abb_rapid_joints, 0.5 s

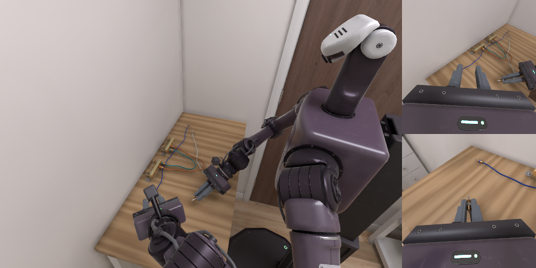R joints 30 24 -73 119 -17 -48 -131, 369 166 65, 43 70 -57, 85 -52 0, 9. L joints -36 50 65 130 -71 14 -113, 416 352 237, 71 -50 -50, -57 -82 0, 28. Torso joints 728. Base. Camera 153 578 730, 37 -70 -61, -87 -49 3
T_ROB_R: MoveAbsJ [30.1,24.5,-72.6,118.5,-16.8,-48.2,-131.2], vmax, fine, tool0;
T_ROB_R: g_MoveTo 9.4;
T_ROB_L: MoveAbsJ [-36.5,49.6,64.9,129.9,-70.7,14.1,-112.8], vmax, fine, tool0;
T_ROB_L: g_MoveTo 27.7;
Set_torso [727.7];
Set_base [0.0,0.0,0.0];

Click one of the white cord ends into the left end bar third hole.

T_ROB_R: MoveAbsJ [34.2,21.6,-78.9,114.5,7.7,-60.8,-134.6], vmax, fine, tool0;
T_ROB_R: g_MoveTo 0.5;
